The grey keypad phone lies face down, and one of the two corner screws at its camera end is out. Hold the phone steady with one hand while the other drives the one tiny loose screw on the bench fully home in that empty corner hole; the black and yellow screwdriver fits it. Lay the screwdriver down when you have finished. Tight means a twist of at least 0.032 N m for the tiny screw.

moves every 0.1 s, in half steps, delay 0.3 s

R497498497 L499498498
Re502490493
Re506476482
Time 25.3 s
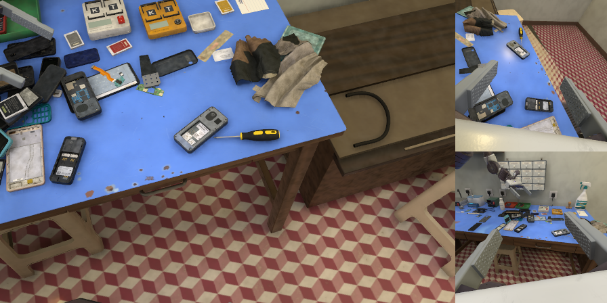C561 R492612258454507589585475546104e489629147 L424632368585550481480498402104e352538355

Re508468475
R500500497e509464474
R500502503500502503460e507472481 L505500496500500500460
R500510518499504514460e501500502 L527510495501498504460
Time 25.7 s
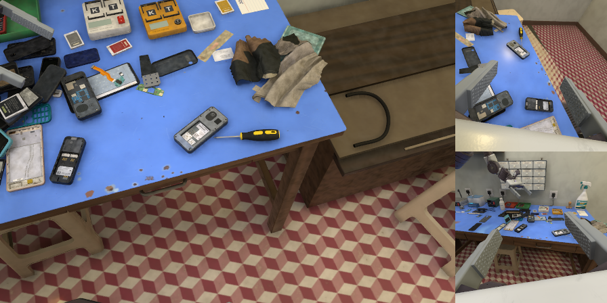C561 R492612258454507588585475546104e490625144 L424632368585550481480498402104e352538355

R501522541498508528460 L557522493502496509460
R503536566496514545460 L587534494502494514460
R505544583494518555460 L607542493501492517461
R504550591494520561460 L617546492503492519500
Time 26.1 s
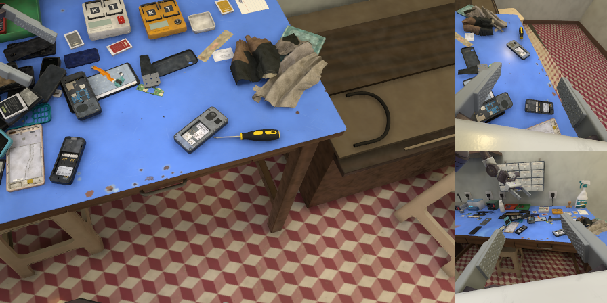C561 R492615262456503590588484544083e490624144 L430634367584552483481498402083e355538357

R504550591495522562460 L618546491503492519500
R504552591494522563500 L617544489503492519500
R506552590494520561500 L613544490503492519500
R507556591494520563500 L617544492504490517500
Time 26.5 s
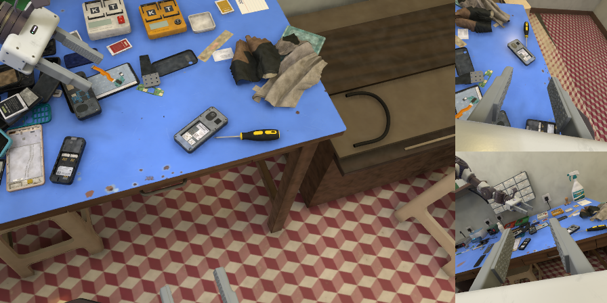C561 R493625281470491595591525531047e484641158 L455645366577563487486497401047e365547366

R508556590494522563500 L615544494504490517500
R507556589494522563500 L611540495504490517500
R507558589492520562500 L607538496503490519500e602692505
R506560590494520563500 L608540492503492519500
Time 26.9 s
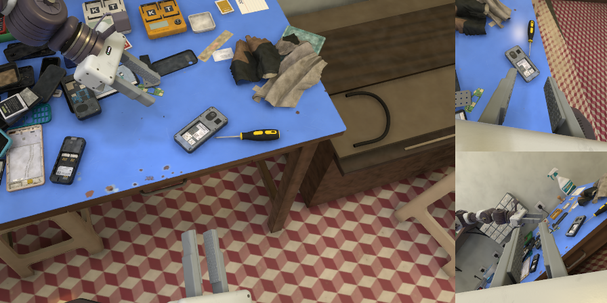C561 R495637301489486598574565517025e473654174 L480655365569572493493497400044e376572376

R507560589492522562500 L612540489503494519500
R506558584494520561500 L609540486503494519500
R505554577494518555500 L602536487504494517500
R504544560495516544500 L580530492505494515500
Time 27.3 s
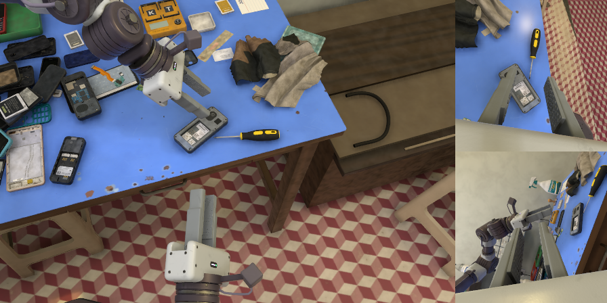C561 R496649320509491599539592505025e460661193 L503664364559581498500498400044e401605374

R501530541496512532500 L556520494503496510500
R498514520 L527508498
R498502504498502504500
L499498498
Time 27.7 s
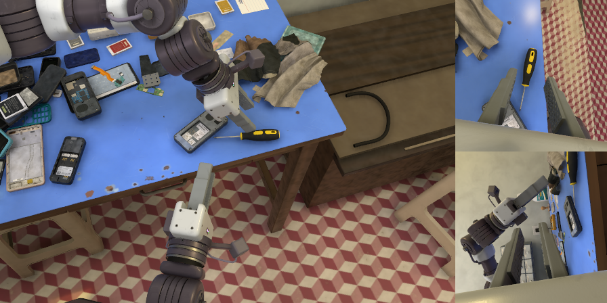C561 R498659334521499598507600500025e451662208 L521671362550586501503499400044e425612367

hold
hold
hold
L497496497
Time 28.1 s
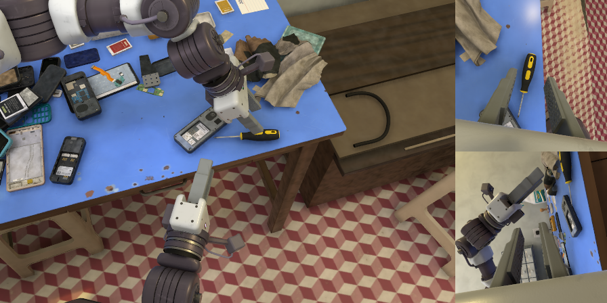C561 R497659335522500597505600499025e451662209 L522671362550587502504500400044e427612367

R499496496
hold
hold
L499500498500500500493
L507516499
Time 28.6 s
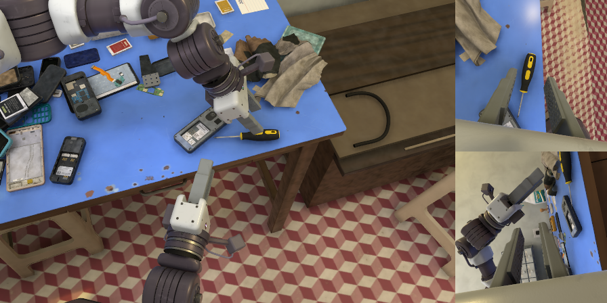C561 R498659334522500597505600499025e451662209 L522671362550587502504500400044e427612367

L516534500501498502500
L521544500
L524544503502498499500
L523542502
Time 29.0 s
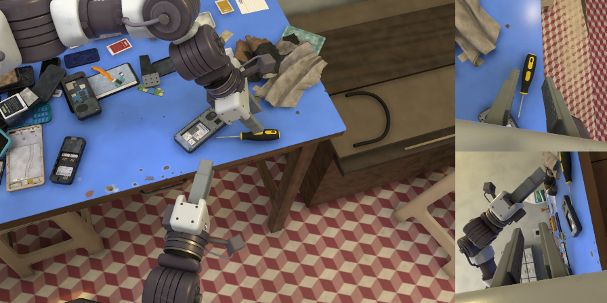C561 R498659334522500597505600499025e451662209 L524675362549587502504500400037e428614365

L520538499
L517532499
L514526498
L507514499
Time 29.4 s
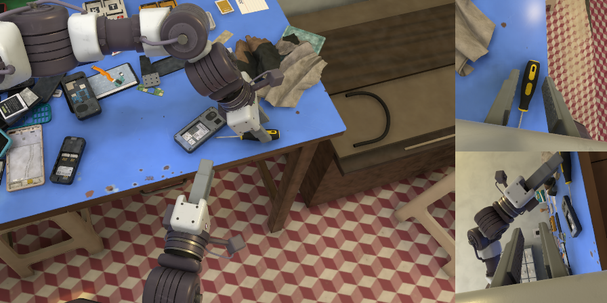C561 R498659334522500597505600499025e451662209 L530685363550587503505500400037e432617362

hold
L499498498
L499498498500500500463
hold
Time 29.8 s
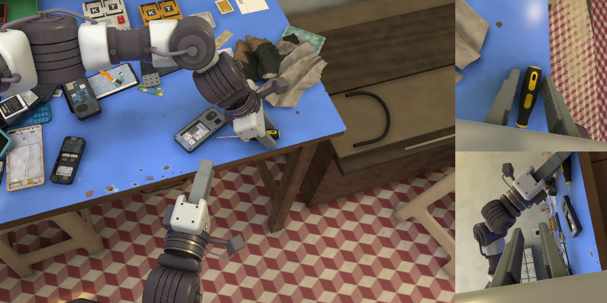C561 R498659334522500597505600499025e451662209 L531688363550587503505500400037e434619360

hold
hold
hold
hold
hold
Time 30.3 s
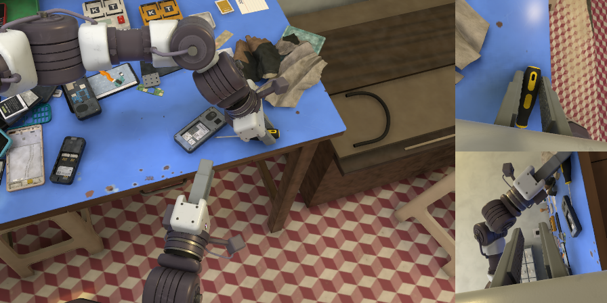C561 R498659334522500597505600499025e451662209 L531688363550587502505500400024e434619360

hold
hold
hold
hold
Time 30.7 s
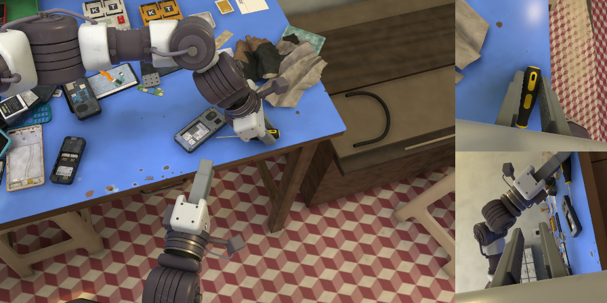C561 R498659334522500597505600499025e451662209 L531688363550587503505500400023e434619360

hold
L499496496
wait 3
L497470497
L496442493500502500500
L489426475500510500500
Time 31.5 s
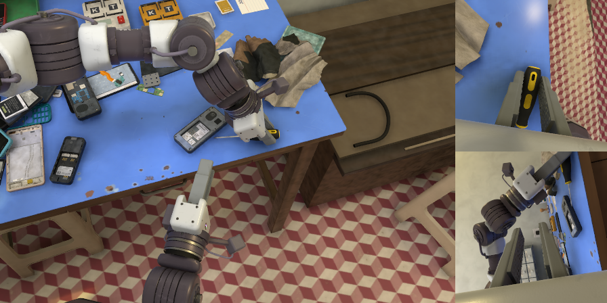C561 R498659334522500597505600499025e451662209 L531688363550587503505500400023e434619360

L483430459500516500500
L487456469500512500500
Re520496493 L494482487
R500498500e532494488 L498496494498502501500
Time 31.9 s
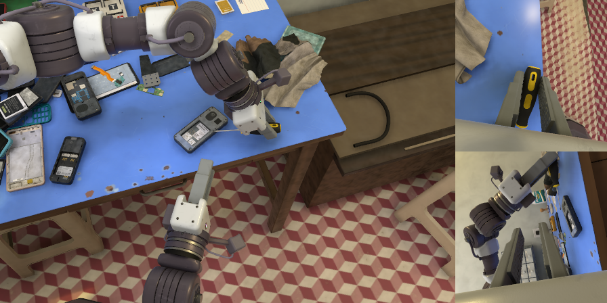C561 R498659334522500597505600499025e451662209 L530677360550586500500500400023e433614363

R506498516e531488508 L491478474500510500500
R510500536 L480454443500522500500
R512500545500498503500 L474448438500526500500
R511500543 L477456446500522500500e501476510
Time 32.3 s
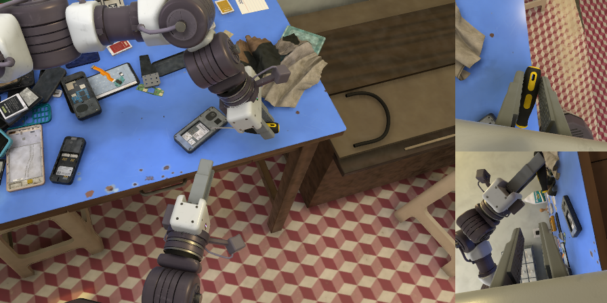C561 R498659335522500598505600499025e455661208 L529673357550587498496500400023e433613364

R508500528e520484530 L486472465500514500500e504480507
Le504492502
R502498499
hold
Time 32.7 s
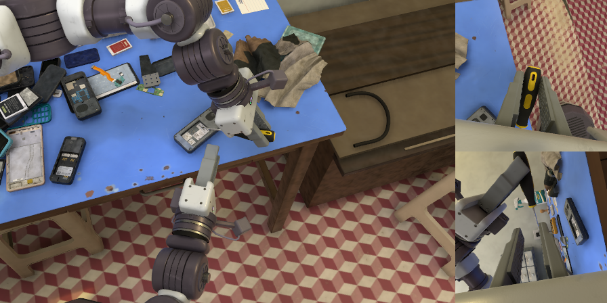C561 R501660344521500598504600499025e459657217 L524664345549586490480501402023e432608366

L497498497
Re510496499
Re520494496
R500498497502500499495e526492494
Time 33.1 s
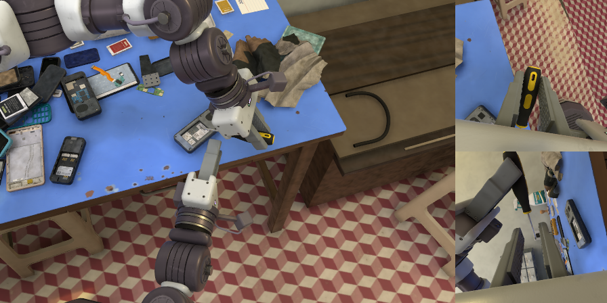C561 R501660345522500598504600499025e460657217 L524663345549586489478500402023e432608366

R501498507e524488506
R503498521
R503496534
R504496539
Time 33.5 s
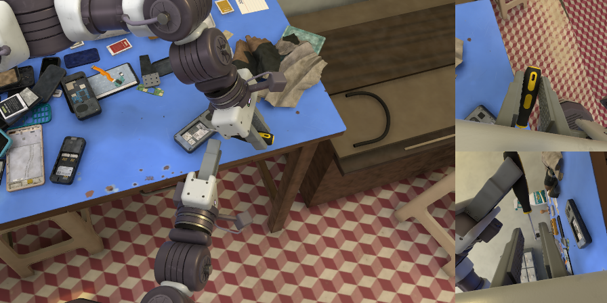C561 R501660346521500598504600499020e464656216 L524663345549586489478500402023e432608366

R503496537499498498500e519472541
R504496533e527470538
R505498522e522476529
R502498509
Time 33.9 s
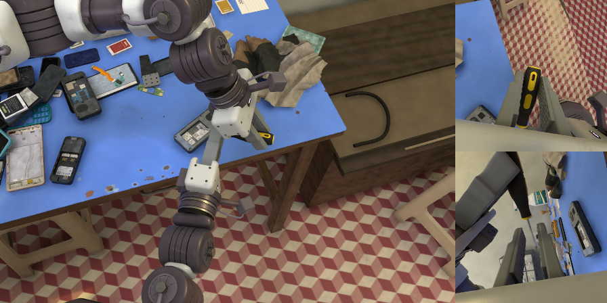C561 R502660354521500598505600499020e466651224 L524663345549586489478500402023e432608366

hold
R497496497500500500480
hold
hold
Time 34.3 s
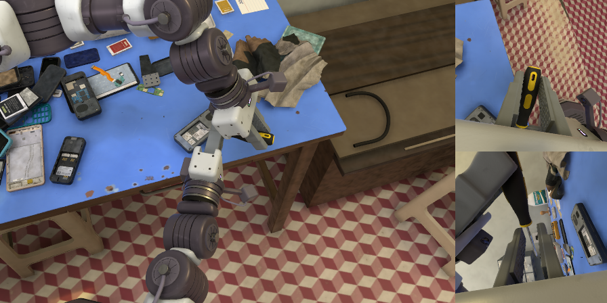C561 R503660357520500598505600499020e469648227 L524663345549586489478500402023e432608366

hold
hold
hold
hold
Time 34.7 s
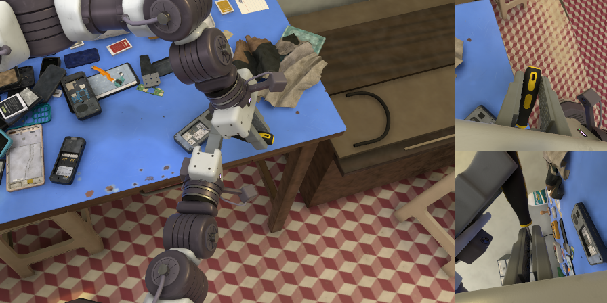C561 R503660357520500598505600499002e469649227 L524663345549586489478500402023e432608366

hold
hold
hold
hold
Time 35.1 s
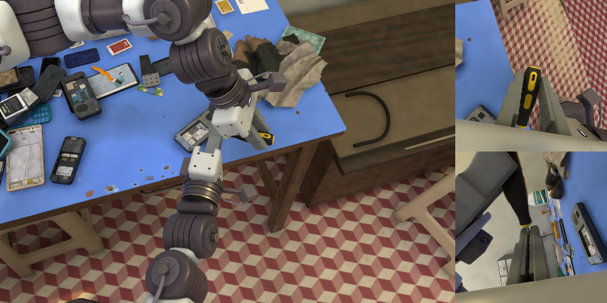C561 R503660357520500598505600499001e469648227 L524663345549587489478500402023e432608366

hold
hold
R497496497
hold
hold
L499498498500500500520
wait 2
R499498496
hold
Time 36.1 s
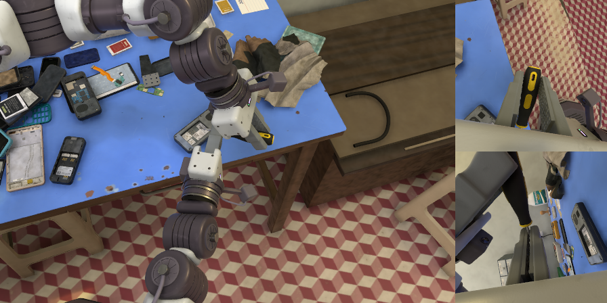C561 R503660357520500598505600499001e469649227 L524663345549587489479500402030e432608366

hold
hold
hold
L496492498
